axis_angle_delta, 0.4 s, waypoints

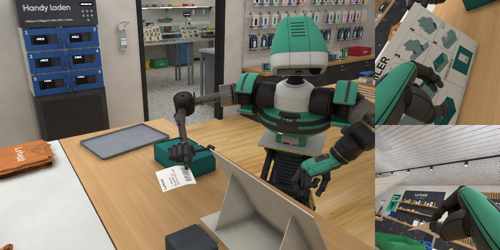R 661 -208 219, 83 49 -26, 32 -4 95, 0, tips 15 38 124, 20 47 124, 6 45 63, -10 43 56, -22 42 51. L 572 165 187, 1 -2 -100, -25 97 -2, 30, tips 15 -24 124, 24 -69 125, 6 -69 125, -10 -40 66, -21 -39 59. Base. Camera 1446 245 706, -82 -46 -35, -48 88 -2

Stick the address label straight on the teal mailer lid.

right position: 0.0 0.1 -0.1; rotation: 0.92 -0.38 0.03 0.4; thumb: 0.7 1.4 -0.5; index: 0.0 -1.1 -0.6; middle: 0.0 0.0 0.0; ring: 0.0 0.0 0.0; little: 0.0 0.0 0.0
left position: 0.0 0.0 0.0; thumb: 0.0 0.0 -0.1; index: 0.0 0.0 0.0; middle: 0.0 0.0 0.0; little: 0.0 0.1 0.0
base: -2.5 -2.3 -4.0
